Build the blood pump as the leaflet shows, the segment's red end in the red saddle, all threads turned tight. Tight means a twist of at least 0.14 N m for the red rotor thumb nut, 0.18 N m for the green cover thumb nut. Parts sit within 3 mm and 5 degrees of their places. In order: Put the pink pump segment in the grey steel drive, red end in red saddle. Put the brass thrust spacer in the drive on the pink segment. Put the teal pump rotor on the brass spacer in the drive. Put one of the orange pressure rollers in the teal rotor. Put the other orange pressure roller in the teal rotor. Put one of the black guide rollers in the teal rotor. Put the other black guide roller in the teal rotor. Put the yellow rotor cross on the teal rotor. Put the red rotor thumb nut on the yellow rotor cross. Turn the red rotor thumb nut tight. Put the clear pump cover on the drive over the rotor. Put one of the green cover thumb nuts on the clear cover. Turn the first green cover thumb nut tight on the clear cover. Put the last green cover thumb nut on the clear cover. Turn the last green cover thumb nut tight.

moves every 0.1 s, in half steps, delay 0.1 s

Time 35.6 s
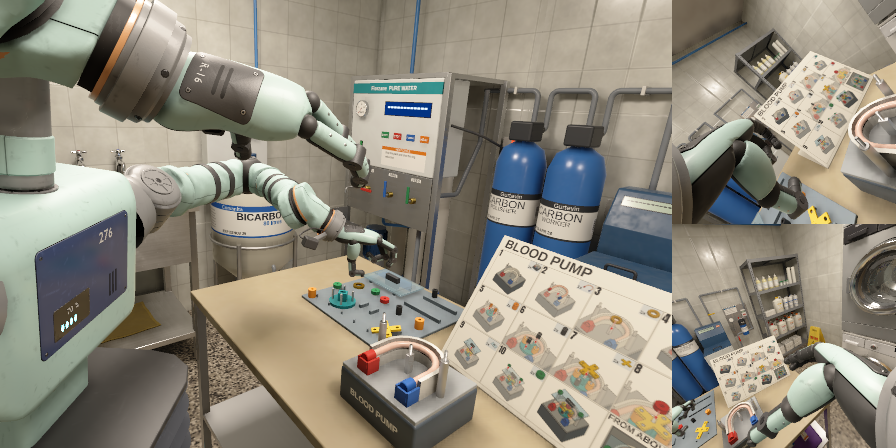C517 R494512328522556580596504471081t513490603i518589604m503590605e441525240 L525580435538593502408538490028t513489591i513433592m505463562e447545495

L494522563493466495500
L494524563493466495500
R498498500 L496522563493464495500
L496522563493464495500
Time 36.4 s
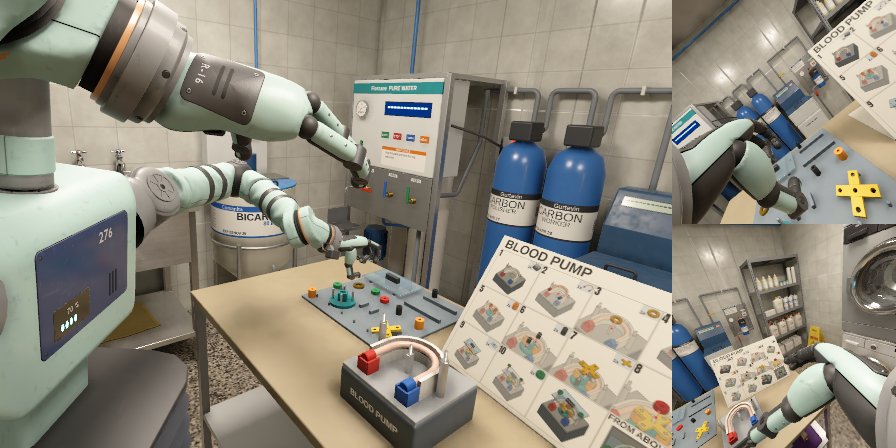C517 R494512328522556580596504471081t513490603i518589604m503590605e441526240 L523593466541590513433540437028t513489591i513433592m505463562e439548499

L496530573488466500500
L496532577486468502500
L494534579484468504500
L494536579482468504500
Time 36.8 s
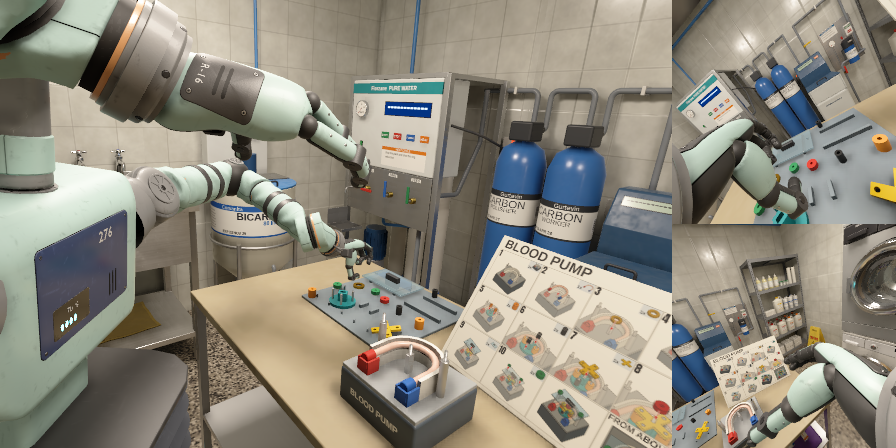C517 R494512328522556580596504471081t513490603i518589604m503590605e441525240 L523601483537592513451531418028t513489591i513433592m505463562e436547499

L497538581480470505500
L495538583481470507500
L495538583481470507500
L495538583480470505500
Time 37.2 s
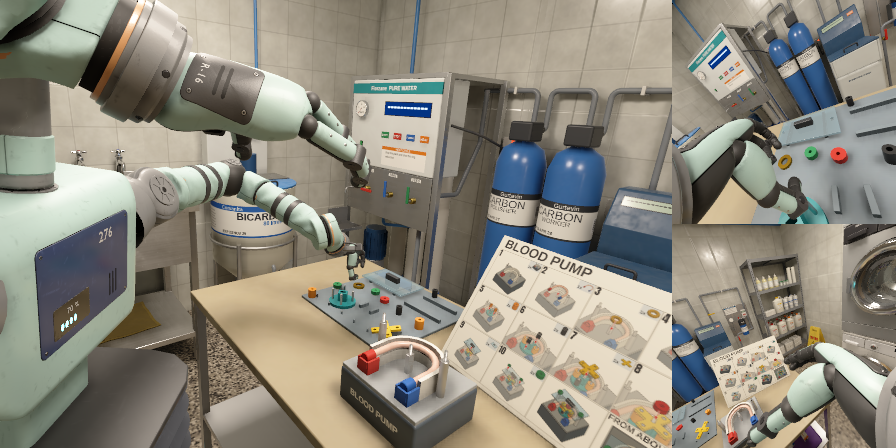C517 R494512329522556580596504471081t513490603i518589604m503590605e441525240 L522611501530595506471515406028t513489591i513433592m505463562e435549500

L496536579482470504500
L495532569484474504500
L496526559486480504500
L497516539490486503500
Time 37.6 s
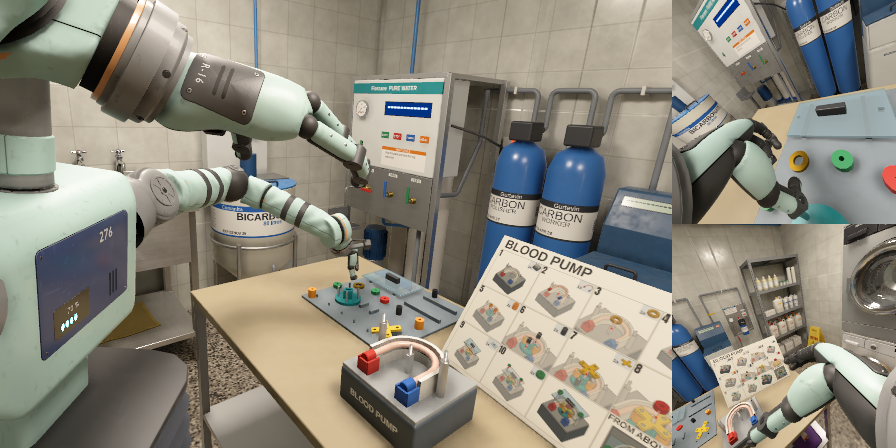C517 R494512329522556580596504471081t513490603i518589604m503590605e441525240 L521619517526597499490502401028t513489591i513433592m505463562e436553499

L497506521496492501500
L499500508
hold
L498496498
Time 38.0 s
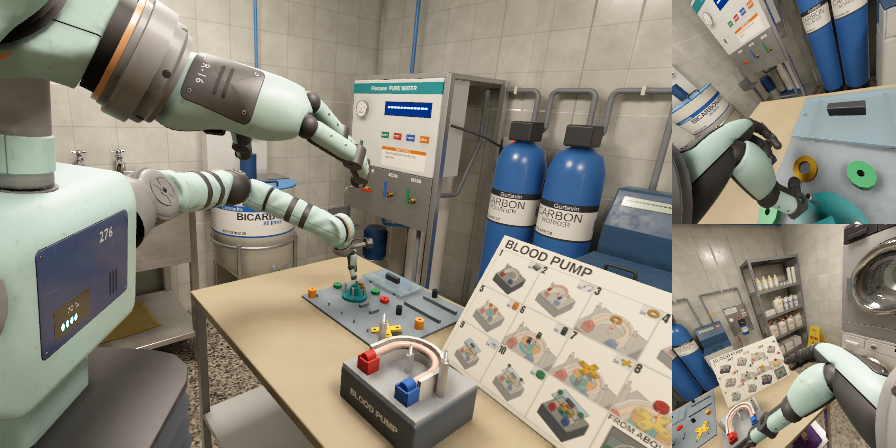C517 R494512329522556580596504471081t513490603i518589604m503590605e441525240 L521620520526597498493500400028t513489591i513433592m505463562e437554499

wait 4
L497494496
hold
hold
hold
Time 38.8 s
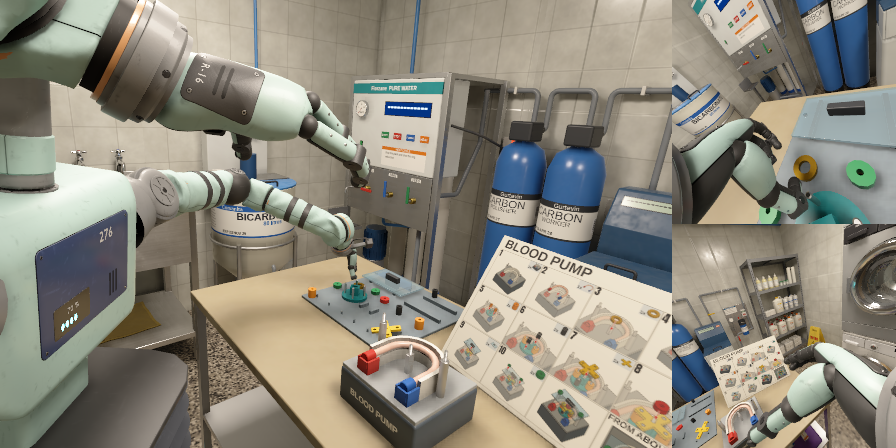C517 R494512329522556580596504471081t513490603i518589604m503590605e441525240 L521620520526597498493500400028t513489591i513433592m505463562e437553499

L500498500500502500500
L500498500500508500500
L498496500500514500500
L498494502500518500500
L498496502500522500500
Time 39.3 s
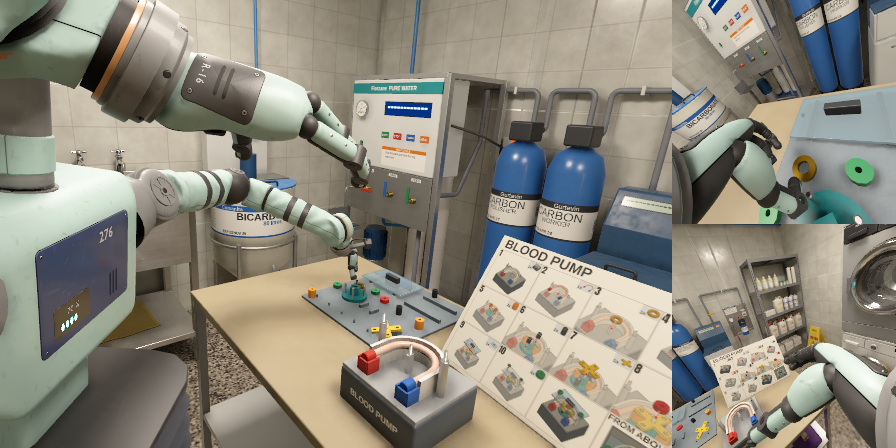C517 R494512329522556580596504471081t513490603i518589604m503590605e441525240 L521620520525597496486500401028t513489591i513433592m505463562e436553499

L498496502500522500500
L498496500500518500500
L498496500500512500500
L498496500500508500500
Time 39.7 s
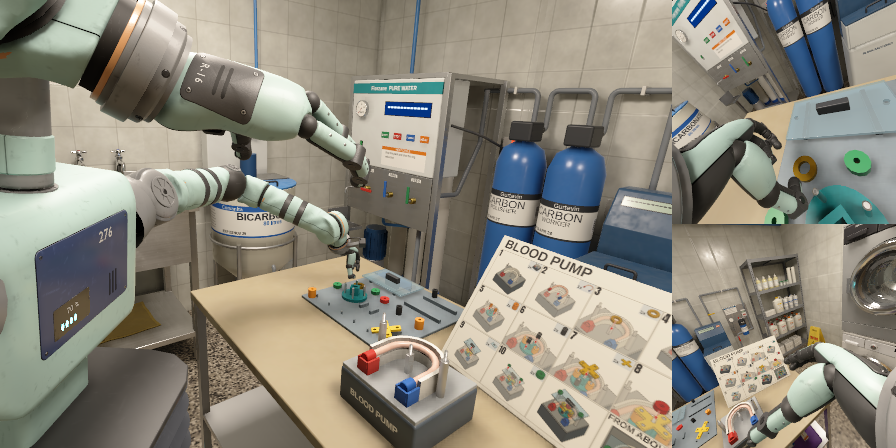C517 R494512329522556580596504471081t513490603i518589604m503590605e441525240 L521620520524597492471500404028t513489591i513433592m505463562e434551500

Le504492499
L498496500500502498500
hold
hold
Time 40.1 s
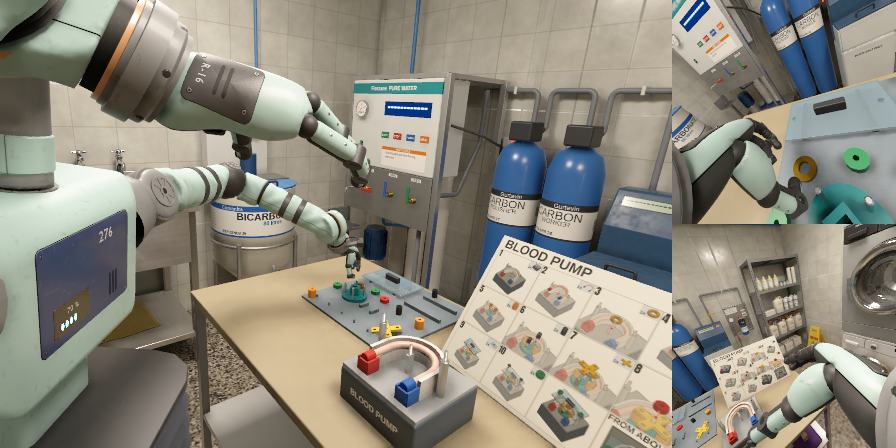C517 R494512329522556580596504471081t513490603i518589604m503590605e441525240 L521620521524597492468500405028t513489591i513433592m505463562e433550500

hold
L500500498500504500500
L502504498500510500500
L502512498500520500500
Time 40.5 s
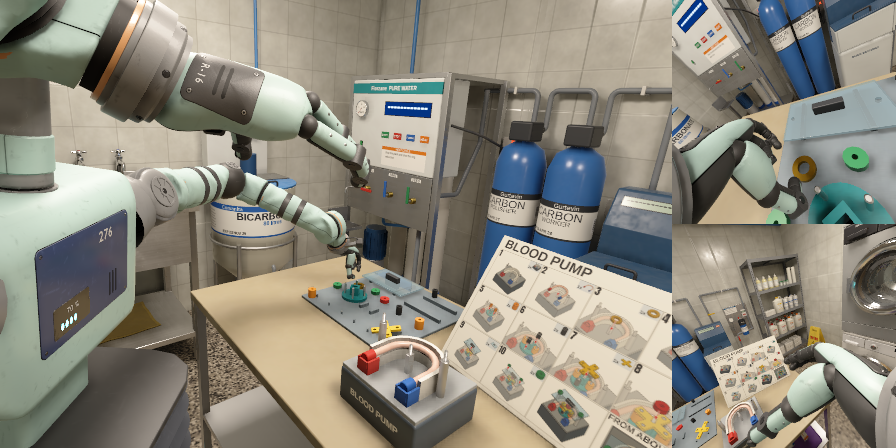C517 R494512329522556580596504471081t513490603i518589604m503590605e441525240 L522621521524597491465500406028t513489591i513433592m505463562e433550500

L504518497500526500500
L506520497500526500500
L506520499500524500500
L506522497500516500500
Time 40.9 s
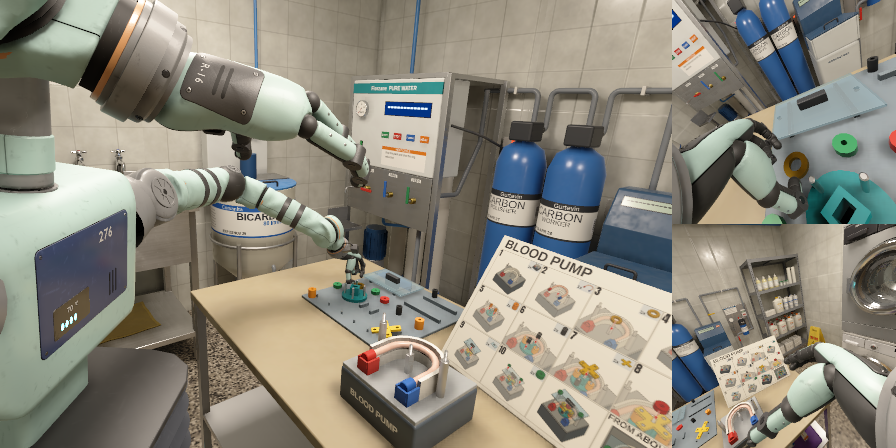C517 R494512329522556580596504471081t513490603i518589604m503590605e441525240 L523626520521597486447499415028t513489591i513433592m505463562e434553500

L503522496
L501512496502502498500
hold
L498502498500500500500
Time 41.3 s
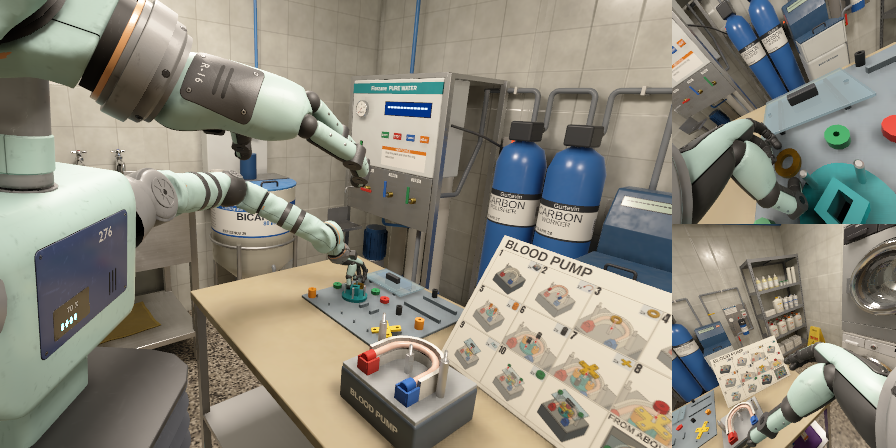C517 R494512329522556580596503471081t513490603i518589604m503590605e441525240 L524629520522597486444500417028t513488591i513433592m505463562e434555499

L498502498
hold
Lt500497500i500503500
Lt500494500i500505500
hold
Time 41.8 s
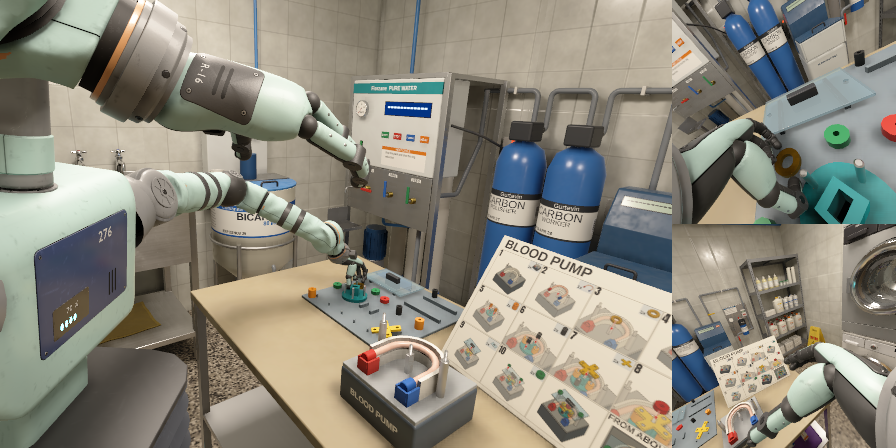C517 R494512329522556580596504471081t513490603i518589604m503590605e441525240 L524629520521597485444499417027t513488591i513434592m505463562e434555499

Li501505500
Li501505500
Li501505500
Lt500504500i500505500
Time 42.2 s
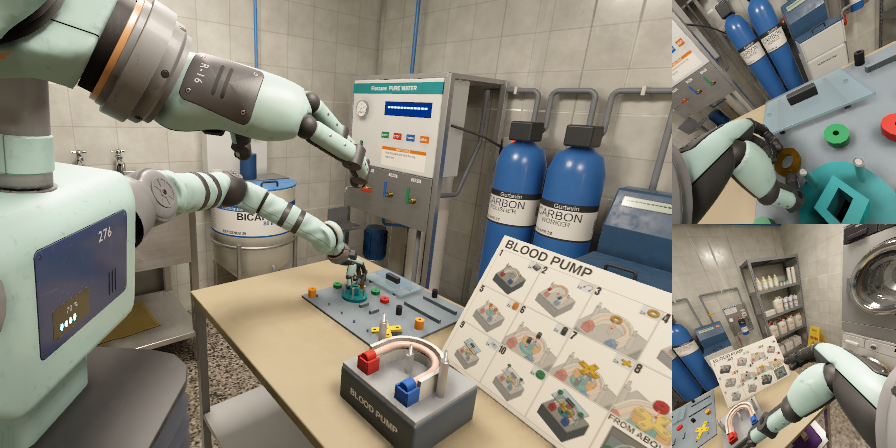C517 R494512329522556580596504471081t513490603i518589604m503590605e441525240 L524629520521597485444499417019t513483591i514439592m505463562e434555499

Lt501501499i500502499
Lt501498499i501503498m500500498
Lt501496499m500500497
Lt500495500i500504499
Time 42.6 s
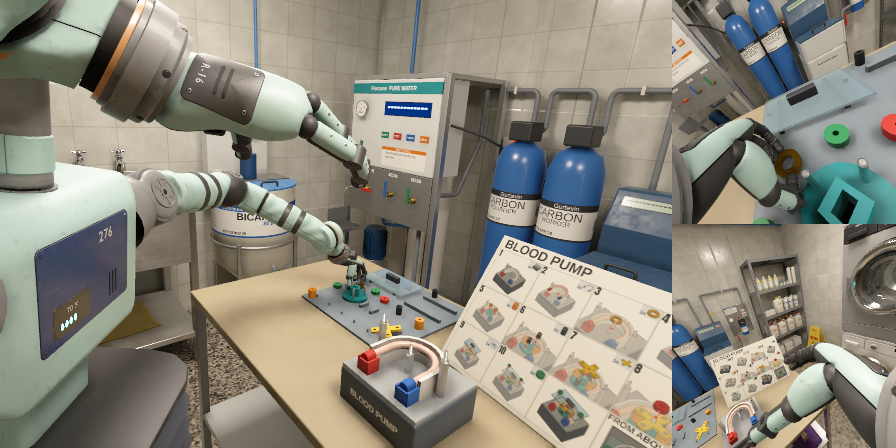C517 R494512329522556580596504471081t513490603i518589604m503590605e441525240 L524629520521597485445500417019t513484590i514442591m505463561e434555499

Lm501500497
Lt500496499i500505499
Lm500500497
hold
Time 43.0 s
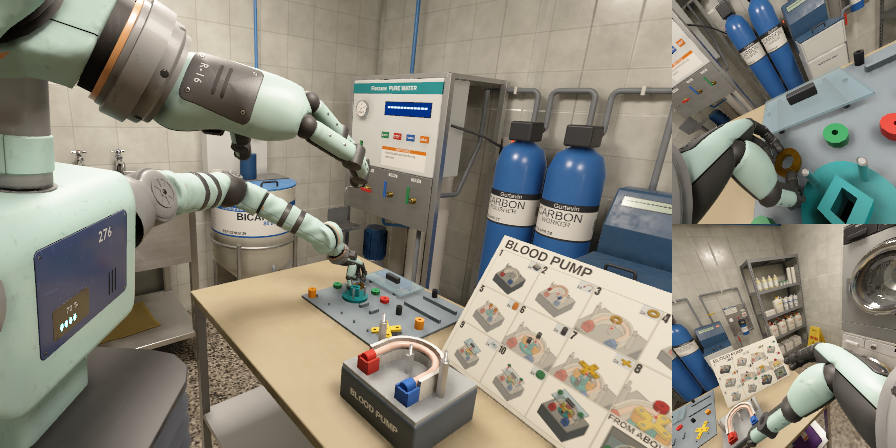C517 R494512328522556580596504471081t513490603i518589604m503590605e441525240 L524629520521597485445500417017t514482590i514441591m506463558e434555499

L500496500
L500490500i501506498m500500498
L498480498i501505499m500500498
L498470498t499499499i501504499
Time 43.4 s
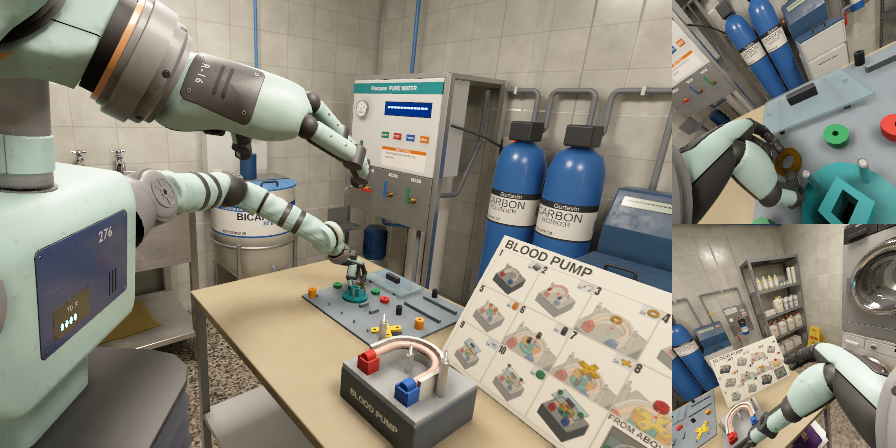C517 R494512329522556580596504471081t513490603i518589604m503590605e441525240 L524628520521597486445500417017t514481590i514442591m505463555e434554500

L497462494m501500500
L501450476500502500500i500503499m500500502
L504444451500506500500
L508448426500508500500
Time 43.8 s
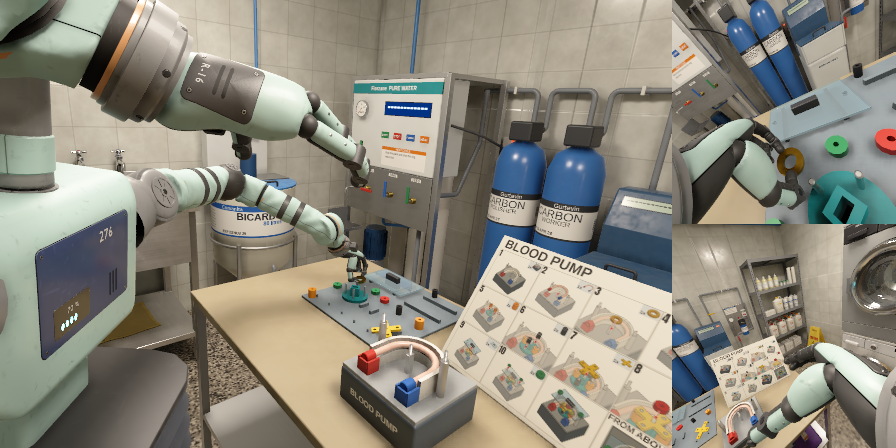C517 R494512329522556580596504471081t513490603i518589604m503590605e441525240 L524620516521597485444500417017t513482590i514442592m505463556e432548500

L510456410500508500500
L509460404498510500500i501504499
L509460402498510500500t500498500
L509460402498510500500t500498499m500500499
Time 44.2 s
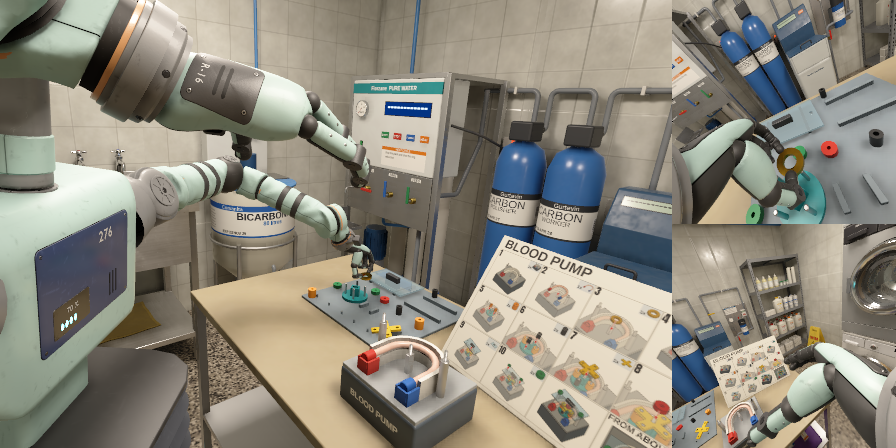C517 R494512329522556580596504471081t513490603i518589604m503590605e441525240 L527611497520597484438500421017t513482590i514442592m505463556e434546500

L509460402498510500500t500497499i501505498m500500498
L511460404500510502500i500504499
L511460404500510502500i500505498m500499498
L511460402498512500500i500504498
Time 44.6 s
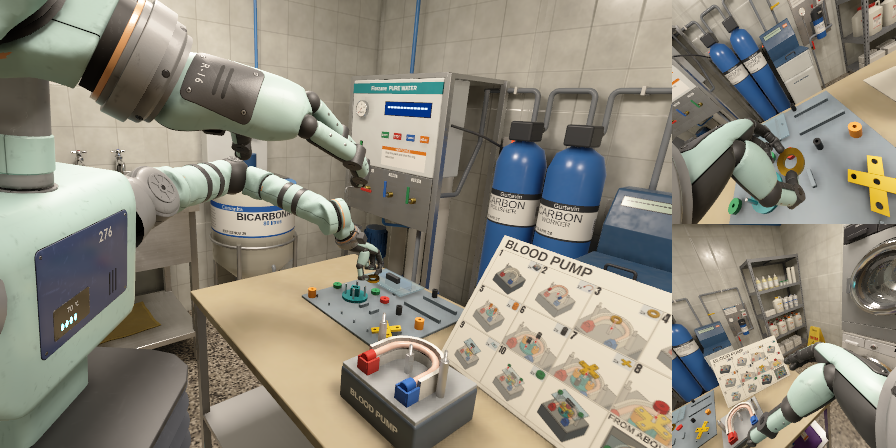C517 R494512329522556580596504471081t513490603i518589604m503590605e441525240 L529602475518597483433500426016t514481591i514442592m505463555e440547498

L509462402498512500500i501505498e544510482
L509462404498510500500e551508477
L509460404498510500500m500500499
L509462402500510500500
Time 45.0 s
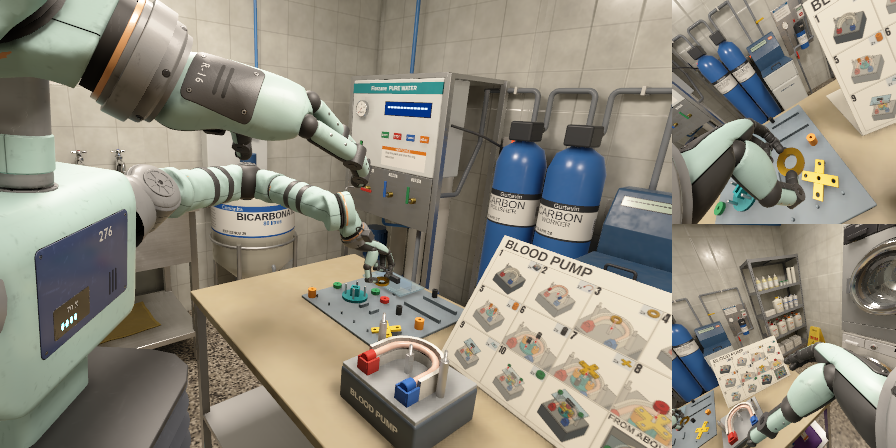C517 R494512328522556580596504471081t513490603i518589604m503590605e441525240 L532594454517597480427499432017t514481591i514442592m505462554e451549493

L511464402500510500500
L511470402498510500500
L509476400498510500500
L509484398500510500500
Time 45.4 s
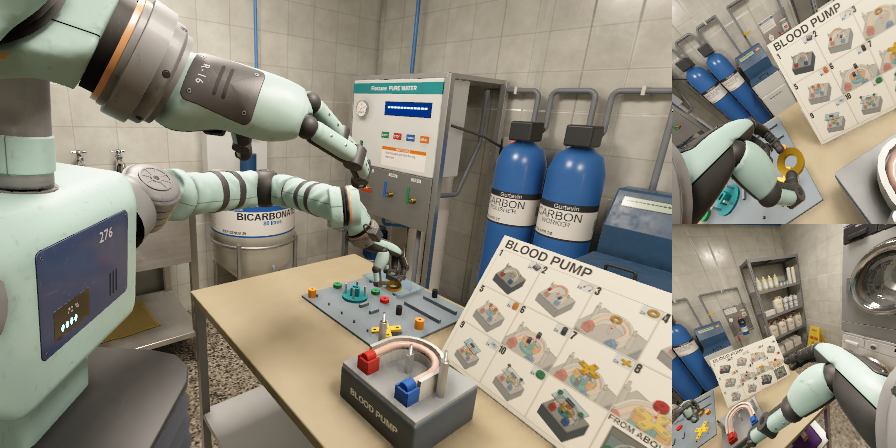C517 R494512328522556580596504471081t513490603i518589604m503590605e441525240 L535588431515597479422498437017t514481591i514442592m505462553e465551483

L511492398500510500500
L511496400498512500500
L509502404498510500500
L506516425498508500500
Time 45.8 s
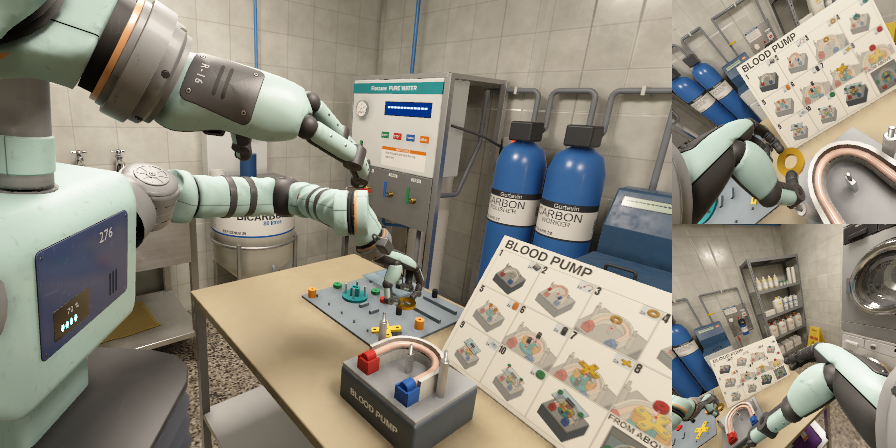C517 R494512328522556580596504471081t513490603i518589604m503590605e441525240 L537587411513597478418498443017t514481591i514442592m505462553e475553473

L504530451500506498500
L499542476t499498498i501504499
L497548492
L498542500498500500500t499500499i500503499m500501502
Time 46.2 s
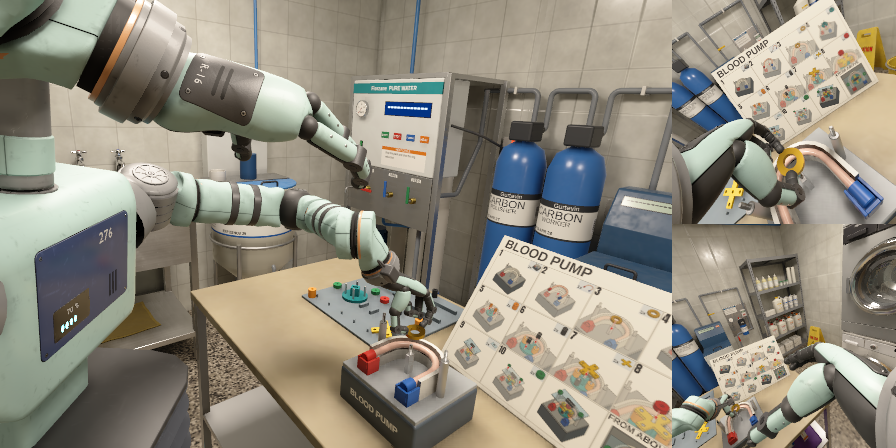C517 R494512328522556580596504471081t513490603i518589604m503590605e441525240 L538595399512597478415498447017t513481591i515442592m505462553e480560463

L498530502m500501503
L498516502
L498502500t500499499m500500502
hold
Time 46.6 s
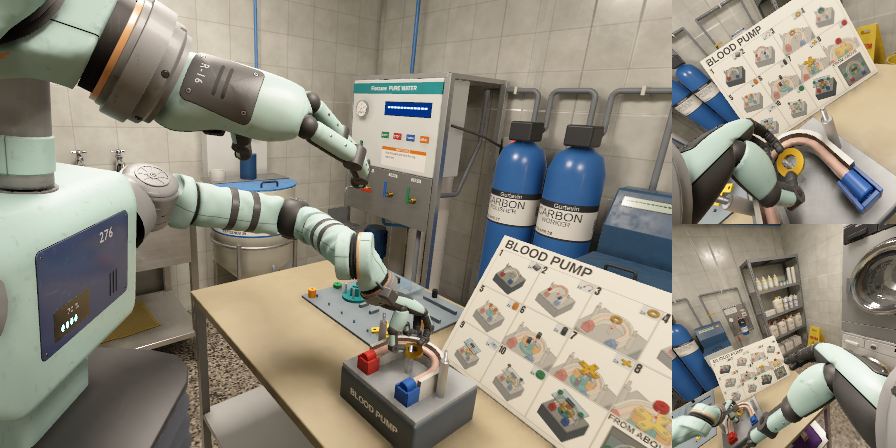C517 R494512328522556580596504471081t513490603i518589604m503590605e441525240 L539601399512597477416498447017t513482591i514442591m505463555e479562463

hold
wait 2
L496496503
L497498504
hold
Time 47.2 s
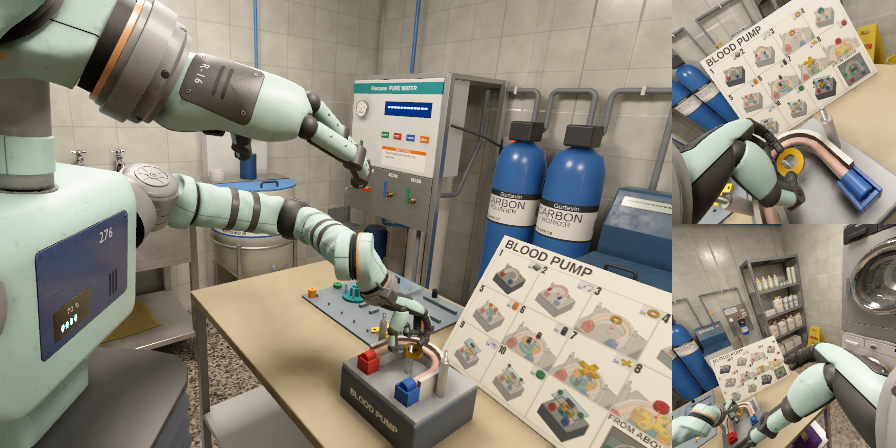C517 R494512328522556580596504471081t513490603i518589604m503590605e441525240 L538601399512597477415498447017t513482591i514442591m505463556e479562464

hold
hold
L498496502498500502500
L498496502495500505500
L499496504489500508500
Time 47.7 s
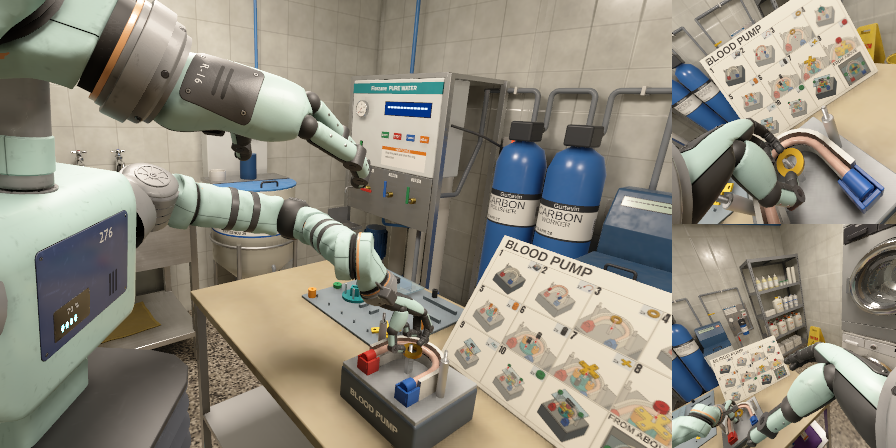C517 R494512328522556580596504471081t513490603i518589604m503590605e441525240 L538601399511596476415496447017t513482591i514442591m505463556e479562464

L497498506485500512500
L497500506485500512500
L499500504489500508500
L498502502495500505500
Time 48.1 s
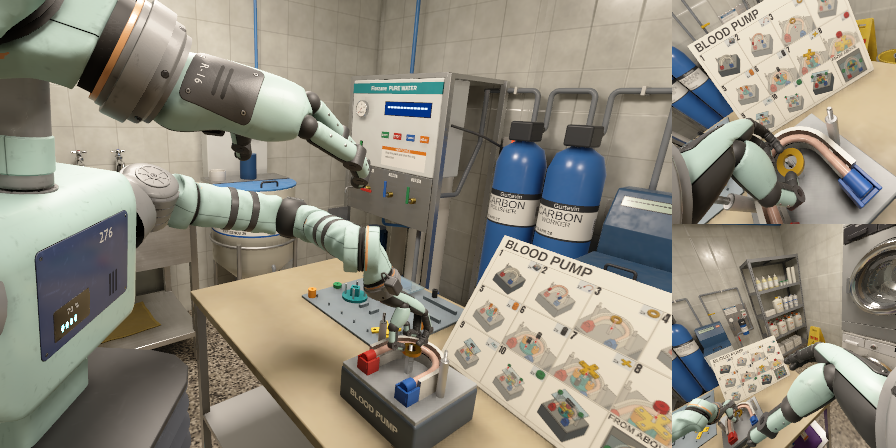C517 R494512328522556580596504471081t513490603i518589604m503590605e441525240 L538601400503594467416484448017t513482591i514442591m505463556e478563466

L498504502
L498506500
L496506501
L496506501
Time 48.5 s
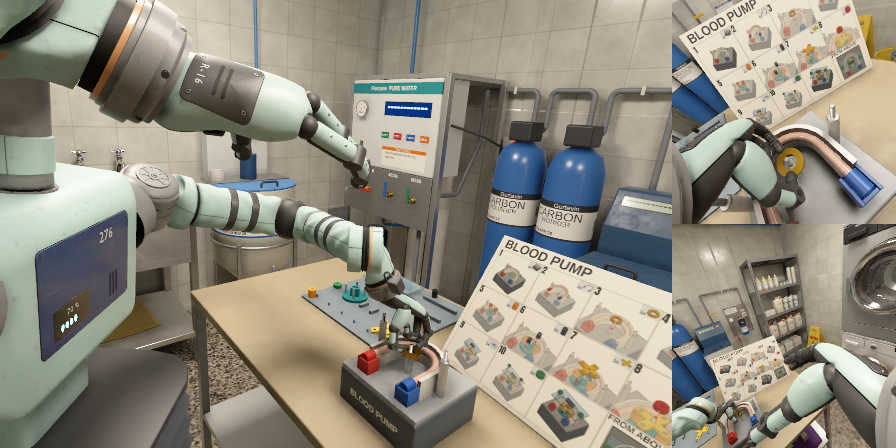C517 R494512328522556580596504471081t513490603i518589604m503590605e441525240 L538603400502594465417482448017t513482591i514442591m505463556e477564466

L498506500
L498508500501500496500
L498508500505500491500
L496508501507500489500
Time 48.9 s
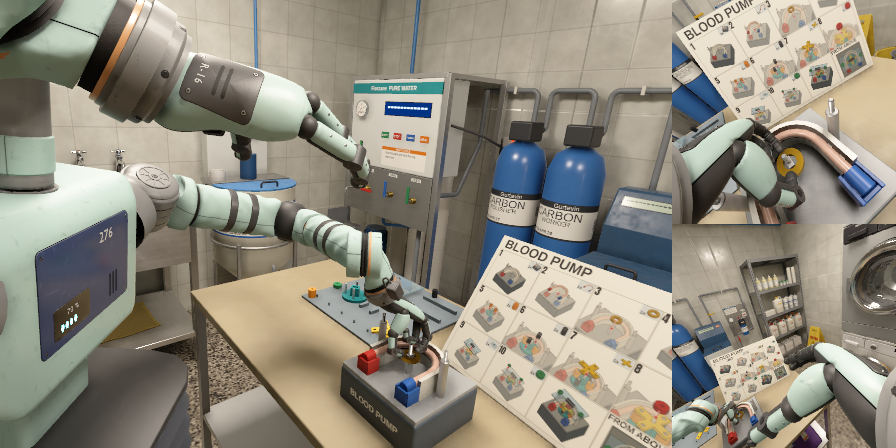C517 R494512328522556580596504471081t513490603i518589604m503590605e441525240 L538605400504594466416484448017t513482591i514442591m505463556e477565466

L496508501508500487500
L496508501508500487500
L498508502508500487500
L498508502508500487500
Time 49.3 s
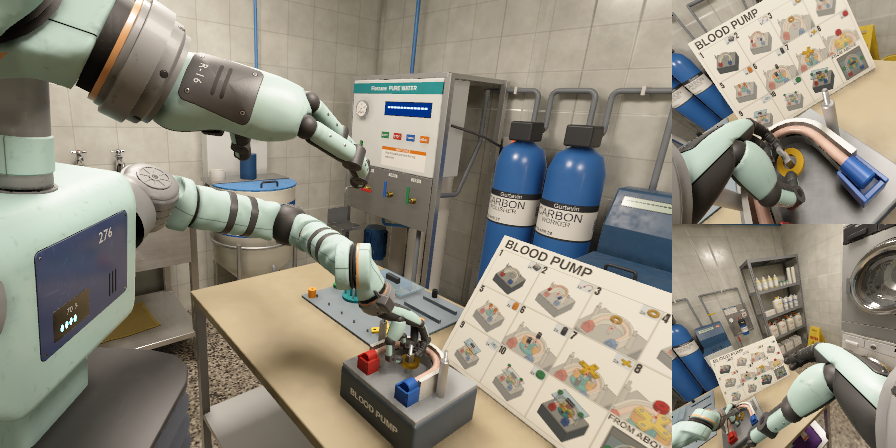C517 R494512328522556580596504471081t513490603i518589604m503590605e441525240 L538608400513595472415496447017t513482591i514443591m505463556e476567465

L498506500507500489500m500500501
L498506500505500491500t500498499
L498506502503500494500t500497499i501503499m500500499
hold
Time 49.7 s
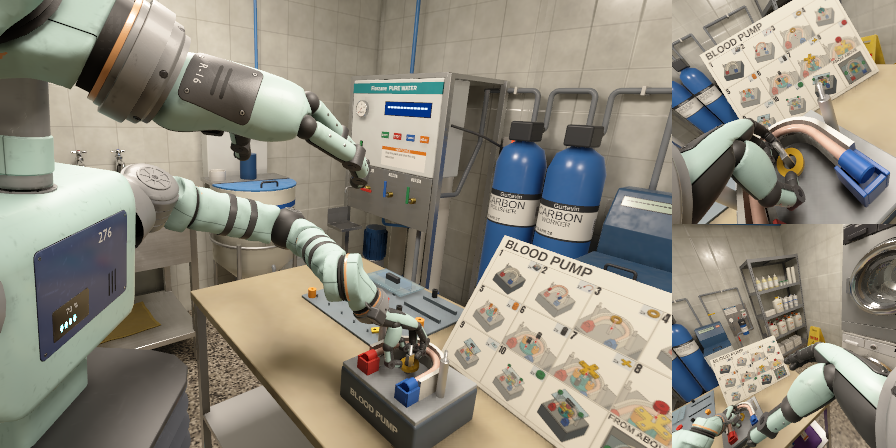C517 R494512328522556580596504471081t513490603i518589604m503590605e441525240 L538609400521595477415506447017t513482591i514442591m505463557e476569465

L498496502499500504500t500496499i501504499m500500498
L500494502m500500498
hold
Lm500499498
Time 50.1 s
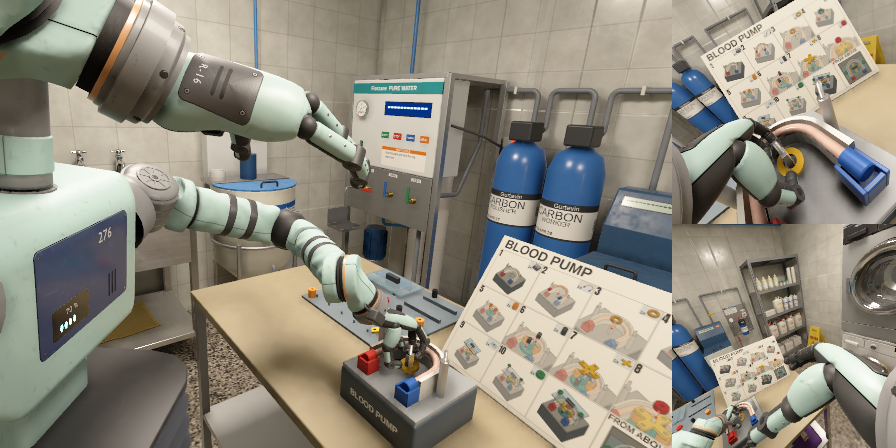C517 R494512328522556580596504471081t513490603i518589604m503590605e441525240 L538609400520595477415505447016t513482591i515442592m505463554e476569465

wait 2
Lt500498499i500502499
Lt500500499i500501500m500501501
Lt500501500i500499500
Lt500502500i500498500
Lt500503500i500497500
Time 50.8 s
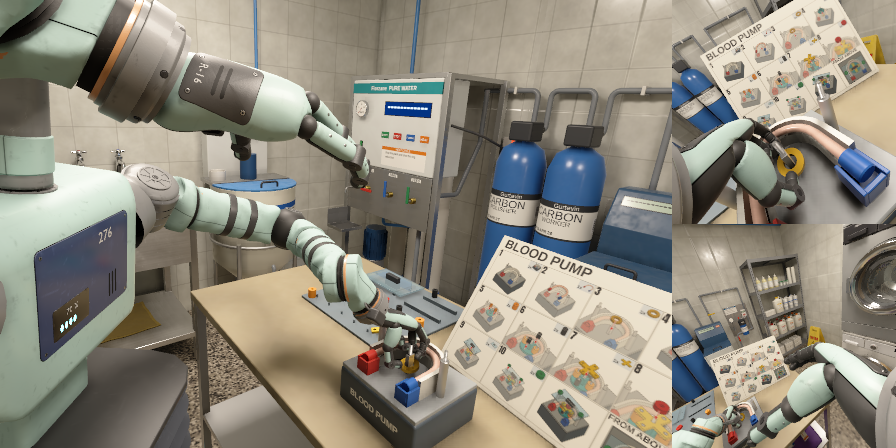C517 R494512328522556580596504471081t513490603i518589604m503590605e441525240 L538609400520595477415505447017t513482591i515442592m505463554e476569465

Li500496500
Lt500501500
Li500496500
L498488502t500499500i499496501
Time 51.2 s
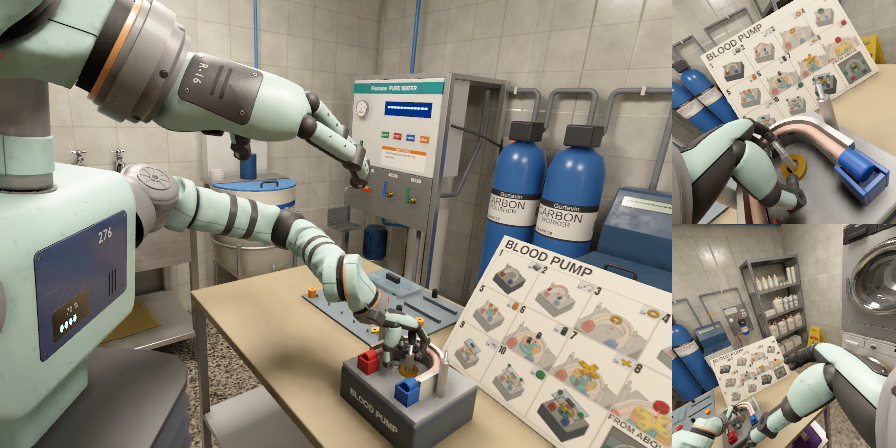C517 R494512328522556580596504471081t513490603i518589604m503590605e441525240 L538609400520595477415505447020t513485591i515441591m505463554e476569465

L499470504i499495501
L497448504498500500500
L496426503i499499500m500500503
L496416503i500501499m500500505
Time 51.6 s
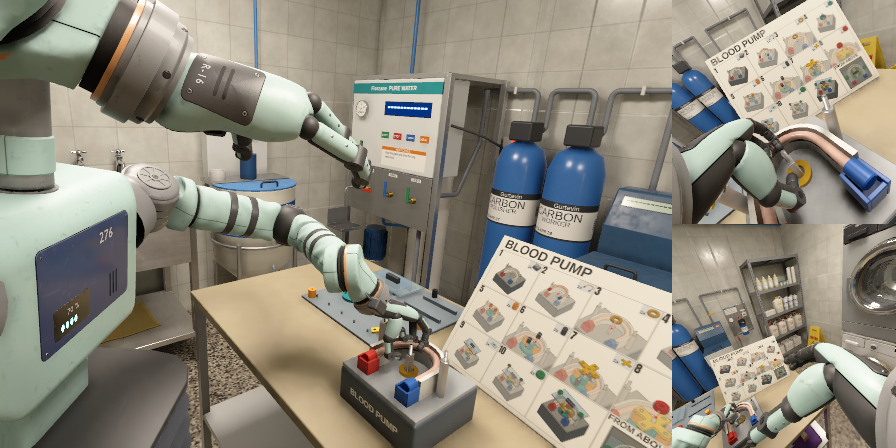C517 R494512328522556580596504471081t513490603i518589604m503590605e441525240 L538601400520595476415505447022t513484591i514437592m505463554e477564466

L498420500m500500505
L498436500t501499499m500500505
L498456500i500501500
L498476500m500500503
